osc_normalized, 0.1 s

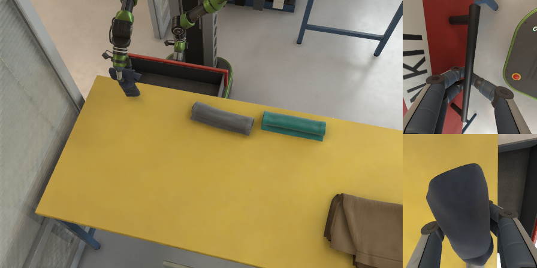R 520 -149 936, 8 -1 -100, -100 5 -8, 2, tips 0 -9 144, 12 10 146, -12 11 146. L 212 -9 676, 62 0 -79, -79 0 -62, 0, tips 0 2 144, 12 -3 145, -12 -2 146. Base. Camera 1441 471 2328, -45 -14 -88, -23 97 -3

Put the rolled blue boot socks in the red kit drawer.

[0.000, 0.000, 0.000, 0.000, 0.000, 0.000, 1.00, 0.000, 0.000, 0.000, 0.000, 0.000, 0.000, 0.000, 0.000, 0.000, -0.015, 0.000, 0.003, 0.005, 0.010, -0.002, 1.00, 0.000, 0.000, 0.000, 0.000, 0.000, 0.000, 0.000, 0.000, 0.000, 0.000, 0.000, 0.000]
